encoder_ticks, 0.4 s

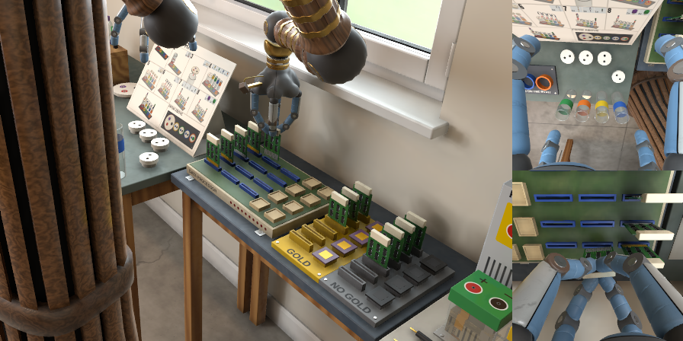R joints 19 40 -76 72 39 -85 22, 672 -12 113, 1 0 -100, 89 45 0, 8, tips 0 -14 177, 12 -4 176, -2 14 177, -13 5 177. L joints -48 43 84 111 -44 -107 67, 597 347 297, 3 2 -100, 49 -87 0, 195, tips 0 110 179, 110 0 179, 0 -110 179, -110 0 179. Torso joints 592. Base. Camera -545 -709 791, 74 45 -50, 55 -84 5
2265,2509,1186,2865,2488,1083,2299,8,0,-14,177,12,-4,176,-2,14,177,-13,5,177,1507,2532,3002,3310,1544,826,2808,195,0,110,179,110,0,179,0,-110,179,-110,0,179,592,0,0,2048

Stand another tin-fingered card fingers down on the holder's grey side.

2425,2471,1119,3028,2462,1005,2290,0,-1,18,153,-26,5,143,1,-28,140,30,-6,138,1506,2531,3003,3310,1544,827,2809,195,0,110,179,110,0,179,0,-110,179,-110,0,179,592,0,0,2048
